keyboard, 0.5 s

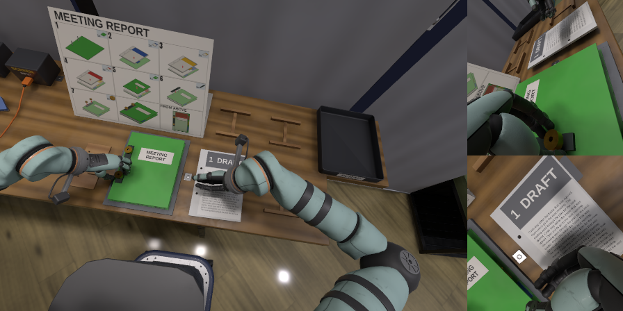R -23 569 188, -93 34 13, 34 94 -5, 15, tips 13 26 104, 18 53 105, 3 53 105. L -249 634 219, 0 100 0, -88 0 -48, 26, tips 13 -20 104, 18 -58 106, 3 -58 105. Base. Camera 679, 11 90 42, 99 -12 0

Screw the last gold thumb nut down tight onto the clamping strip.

L> d1 r1 s4 e3 x24 thumb 0 -5 0 index 0 4 0 middle 0 3 0
